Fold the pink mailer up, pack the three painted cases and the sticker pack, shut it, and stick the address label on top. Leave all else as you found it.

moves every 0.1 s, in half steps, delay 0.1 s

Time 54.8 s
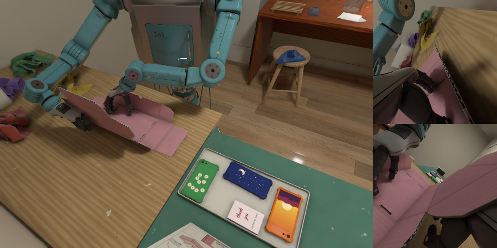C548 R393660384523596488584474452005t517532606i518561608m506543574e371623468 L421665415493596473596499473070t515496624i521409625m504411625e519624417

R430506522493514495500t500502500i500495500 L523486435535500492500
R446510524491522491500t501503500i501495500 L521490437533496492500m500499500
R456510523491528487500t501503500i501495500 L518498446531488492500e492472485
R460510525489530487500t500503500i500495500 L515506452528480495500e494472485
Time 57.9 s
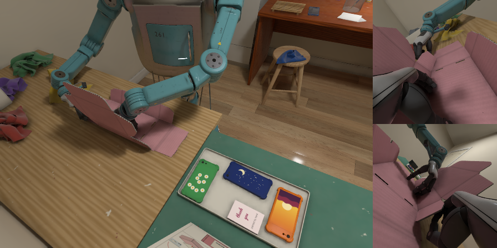C548 R388664402523584451560447439000t517539606i519551608m506544568e374635507 L429666393499599517599503490076t515499624i521407626m504409625e517611409

R531494527489468509500 Lt500502500m496483501
R534496518491466507500i500499499
R537496508492466505500
R542496493498474502500 Lt501503500m496482500
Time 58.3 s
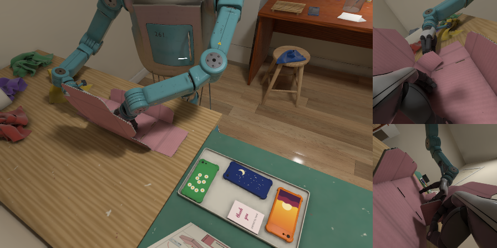C548 R395662409529582450576449460000t517539606i519551608m506544568e373634508 L429666393499599516599503490076t515498624i521407626m504408625e517611409

R548496483502486500500
R549498468506494497500
R546498457508498495500 L506534501t501504500i500499500m497483500
R522492483 L506514501t501506500i500498500m497482500
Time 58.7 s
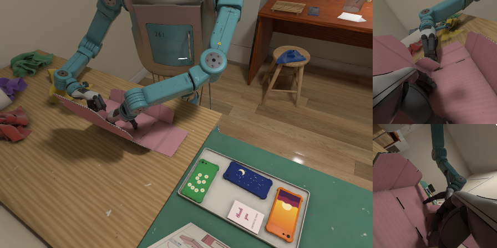C548 R405661406535582454581449470000t517539606i519551608m506544568e373635502 L429666393499599516599503490077t515499624i521407626m503405625e517611409

R495480529502500500500 L506490501t501507500
R480462555505502508500 L508482515494504497500t500502500m498487500
R476446559508504515500 L515484530482512502500t499498500m501503500
R477448561508506517500 L526496539476518505500m503513501
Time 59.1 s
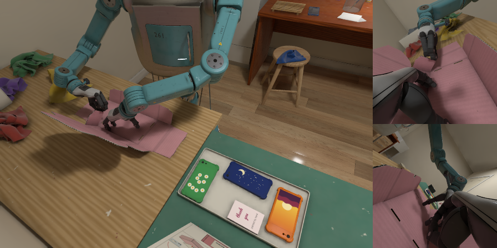C548 R406656409534584457581451468000t517539606i519551608m506544568e371633505 L430664394501599515599501489093t516505624i521405626m501388625e520611408

R475462563506506515500 L528502539474520505500m503514501
R474484573502504514500 L525502540477518507500m502511500e545500493
R477500581497504512500 L525502540477518507500
R477508585495506511500 L526502537477518507500
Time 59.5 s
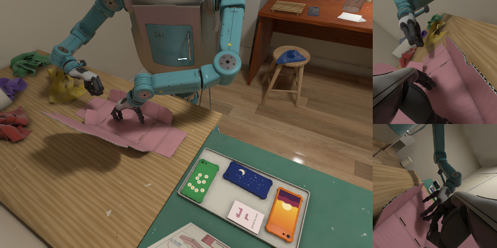C548 R401648423521589459585462463000t517539606i519551608m506544568e365622520 L436663402497600496597502476083t515502624i521405626m504402626e530611406

R477514585493506511500 L526502537477518507500
R494528577491504511500 L526502537474520505500
R515544567491502509500 L526502537476518505500t500502500i500498500m500498500
R528554557489500507500 L517510526484512504500
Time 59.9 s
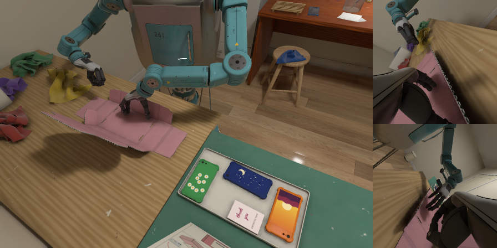C548 R397651441512588453586467461000t517539606i519551608m506544568e375621540 L441663409490597478592501462082t515502624i521405626m504404626e539612406

R538558548489500507500 L507522511
R548558519492500505500 L500528502
R557552488 L500528498
R540534479 L502528498500500498500
